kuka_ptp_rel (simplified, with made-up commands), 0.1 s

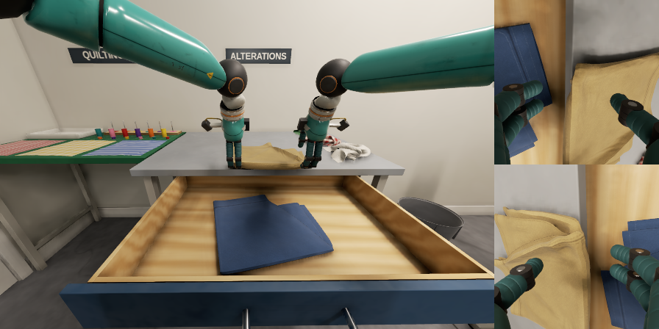R joints 86 47 -64 75 57 -66 -130, 696 -184 827, 48 0 -88, -88 0 -48, 72, tips 0 -45 146, 12 44 147, -12 44 146. L joints 105 29 -91 62 -110 58 65, 696 35 827, 48 0 -88, 88 0 48, 72, tips 0 45 146, 12 -44 146, -12 -44 147. Torso joints 430. Base. Head 0 23. Camera 195 0 1001, 92 0 -39, 0 -100 0

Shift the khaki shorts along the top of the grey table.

R: PTP_REL {A1 -0.21, A2 -0.90, A3 -0.17, A4 -1.78, A5 -0.13, A6 0.92, A7 -0.71}
R: GRIP(73.7)
L: PTP_REL {A1 -0.49, A2 -1.09, A3 0.11, A4 -2.34, A5 0.31, A6 -0.62, A7 -1.30}
L: GRIP(74.2)
